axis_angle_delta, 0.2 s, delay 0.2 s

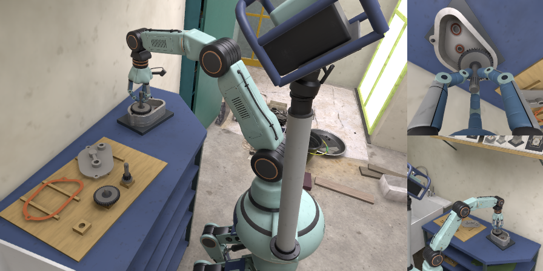R 525 -212 989, 2 -4 -100, -1 100 -4, 9, tips 0 -13 146, 11 6 146, -11 6 146. Base. Camera 86 788 1607, 12 -80 -59, -97 -23 11

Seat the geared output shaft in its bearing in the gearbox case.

position: 0.0 0.1 -1.2; gripper: 1.5; thumb: 0.0 2.3 -1.4; index: -2.5 -1.7 -2.1; middle: 2.5 -1.7 -2.0
base: 0.0 0.0 0.0
